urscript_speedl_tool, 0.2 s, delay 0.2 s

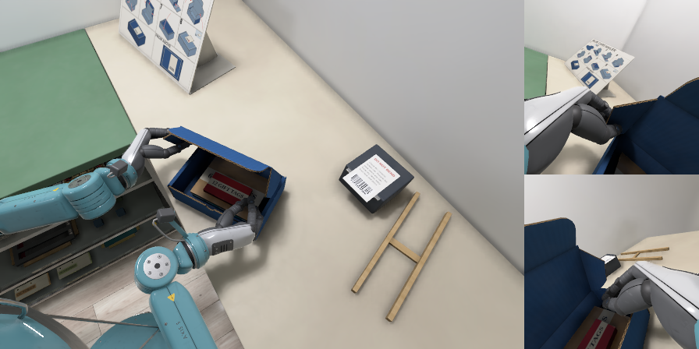R -20 558 257, 23 38 90, 97 0 -25, 0, tips 14 44 124, 21 52 126, 4 52 125. L -171 540 401, 88 34 33, 34 2 -94, 0, tips 17 -41 123, 22 -53 125, 4 -59 125. Base. Camera 644, 2 86 51, 100 -2 0

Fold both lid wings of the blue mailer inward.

speedl(in_tool([0.000, 0.000, 0.000, 0.00, 0.00, 0.00]), a=5) # right
rq_move(255) # right
set_thumb([0.000, 0.000, 0.000]) # right
set_index([0.000, 0.000, 0.000]) # right
set_middle([0.000, 0.000, 0.000]) # right
speedl(in_tool([0.000, 0.000, 0.000, 0.00, 0.00, 0.00]), a=5) # left
rq_move(254) # left
set_thumb([0.000, 0.000, 0.000]) # left
set_index([0.000, 0.000, 0.000]) # left
set_middle([0.000, 0.000, 0.000]) # left
set_base([0.000, 0.000, 0.00])
